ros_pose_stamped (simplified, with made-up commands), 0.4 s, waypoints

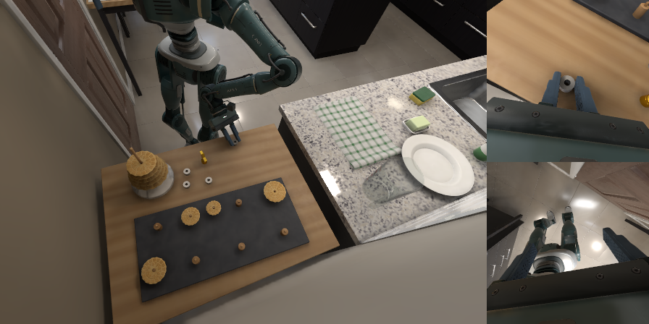R 234 -169 364, 0 0 -100, 0 -100 0, 110. L 260 415 18, 30 71 -64, 92 -40 -1, 24. Base. Camera 709 637 758, -45 -17 -88, -47 88 7
right_pose: {position: {x: 0.2341, y: -0.1686, z: 0.3638}, orientation: {x: -1.000, y: 0.002, z: 0.000, w: 0.000}}
right_gripper: {position: 0.1100}
left_pose: {position: {x: 0.2604, y: 0.4145, z: 0.0180}, orientation: {x: -0.758, y: -0.494, z: -0.352, w: 0.238}}
left_gripper: {position: 0.0243}
base: {forward: 0.0000, left: 0.0000, turn_left: 0.000}

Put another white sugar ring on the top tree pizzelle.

right_pose: {position: {x: 0.2343, y: -0.1685, z: 0.3635}, orientation: {x: -1.000, y: 0.002, z: 0.000, w: 0.000}}
left_pose: {position: {x: 0.2635, y: 0.4179, z: 0.0315}, orientation: {x: -0.761, y: -0.491, z: -0.353, w: 0.236}}
left_gripper: {position: 0.0209}
base: {forward: -0.0001, left: 0.0000, turn_left: 0.000}
